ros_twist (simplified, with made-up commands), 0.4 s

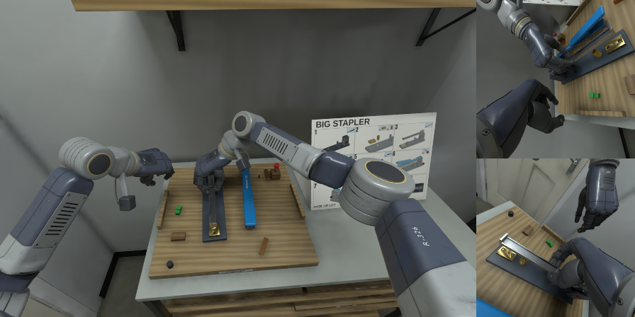R 539 135 107, 0 0 -100, -21 98 0, 14, tips 14 32 125, 24 61 126, 6 61 125, -10 43 56, -22 42 51. L 519 279 152, 32 27 -91, -64 76 0, 13, tips 15 -27 124, 15 -67 125, 6 -44 74, -10 -40 66, -21 -39 59. Base. Camera 118 10 610, 75 7 -66, 10 -100 0

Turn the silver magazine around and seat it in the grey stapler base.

right_twist: {linear: {x: 0.006, y: 0.001, z: -0.017}, angular: {x: 0.00, y: 0.00, z: 0.00}}
right_gripper: {position: 0.000}
right_thumb: {thumb_x: 0.000, thumb_y: 0.000, thumb_z: 0.000}
right_index: {index_x: 0.000, index_y: 0.000, index_z: 0.000}
right_middle: {middle_x: 0.000, middle_y: 0.000, middle_z: 0.000}
right_ring: {ring_x: 0.000, ring_y: 0.000, ring_z: 0.000}
right_little: {little_x: 0.000, little_y: 0.000, little_z: 0.000}
left_twist: {linear: {x: 0.000, y: 0.000, z: 0.000}, angular: {x: 0.00, y: 0.00, z: 0.00}}
left_gripper: {position: 0.013}
left_thumb: {thumb_x: 0.000, thumb_y: 0.000, thumb_z: 0.000}
left_index: {index_x: 0.000, index_y: 0.000, index_z: 0.000}
left_middle: {middle_x: 0.000, middle_y: 0.000, middle_z: 0.000}
left_ring: {ring_x: 0.000, ring_y: 0.000, ring_z: 0.000}
left_little: {little_x: 0.000, little_y: 0.000, little_z: 0.000}
cmd_vel: {linear: {x: 0.000, y: 0.000}, angular: {z: 0.000}}
